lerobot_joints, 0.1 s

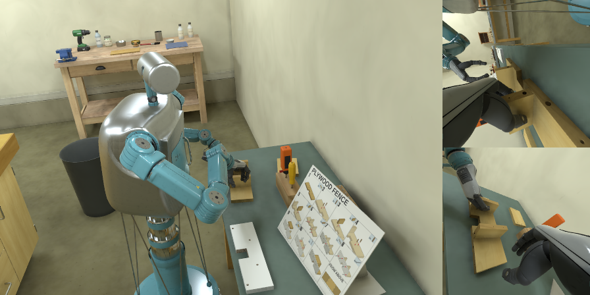R joints 63 18 -85 121 29 -74 51, 355 66 120, 3 4 -100, 66 75 5, 40, tips 15 19 124, 21 74 125, 4 75 126. L joints -40 27 18 126 82 -36 -127, 326 309 47, 80 13 -58, -16 99 0, 12, tips 16 -32 124, 24 -59 126, 6 -59 125. Torso joints 334. Base. Camera 538 -1336 1055, -15 87 -47, 99 13 -8
{"right_j1.pos": 62.6, "right_j2.pos": 18.0, "right_j3.pos": -84.8, "right_j4.pos": 120.6, "right_j5.pos": 29.1, "right_j6.pos": -74.5, "right_j7.pos": 51.1, "right_grip.pos": 42, "right_thumb_x.pos": 15.1, "right_thumb_y.pos": 19.2, "right_thumb_z.pos": 124.2, "right_index_x.pos": 20.8, "right_index_y.pos": 74.0, "right_index_z.pos": 125.2, "right_middle_x.pos": 4.3, "right_middle_y.pos": 74.8, "right_middle_z.pos": 125.5, "left_j1.pos": -39.8, "left_j2.pos": 27.3, "left_j3.pos": 17.7, "left_j4.pos": 125.6, "left_j5.pos": 82.3, "left_j6.pos": -36.1, "left_j7.pos": -126.8, "left_grip.pos": 13, "left_thumb_x.pos": 15.6, "left_thumb_y.pos": -31.6, "left_thumb_z.pos": 124.4, "left_index_x.pos": 24.0, "left_index_y.pos": -58.6, "left_index_z.pos": 126.3, "left_middle_x.pos": 6.2, "left_middle_y.pos": -58.9, "left_middle_z.pos": 124.9, "t1.pos": 334.2, "forward.pos": 0.0, "left.pos": 0.0, "turn_left.pos": 0.0}

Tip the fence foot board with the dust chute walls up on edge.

{"right_j1.pos": 62.5, "right_j2.pos": 18.1, "right_j3.pos": -84.8, "right_j4.pos": 120.7, "right_j5.pos": 29.1, "right_j6.pos": -74.5, "right_j7.pos": 51.1, "right_grip.pos": 42, "right_thumb_x.pos": 15.2, "right_thumb_y.pos": 19.1, "right_thumb_z.pos": 124.2, "right_index_x.pos": 20.7, "right_index_y.pos": 73.9, "right_index_z.pos": 125.2, "right_middle_x.pos": 4.2, "right_middle_y.pos": 75.3, "right_middle_z.pos": 125.3, "left_j1.pos": -36.4, "left_j2.pos": 31.9, "left_j3.pos": 18.0, "left_j4.pos": 127.7, "left_j5.pos": 74.3, "left_j6.pos": -42.1, "left_j7.pos": -109.1, "left_grip.pos": 0, "left_thumb_x.pos": 18.4, "left_thumb_y.pos": -58.1, "left_thumb_z.pos": 114.2, "left_index_x.pos": 21.0, "left_index_y.pos": -43.3, "left_index_z.pos": 120.6, "left_middle_x.pos": 5.5, "left_middle_y.pos": -47.7, "left_middle_z.pos": 119.7, "t1.pos": 334.3, "forward.pos": 0.0, "left.pos": 0.0, "turn_left.pos": 0.0}
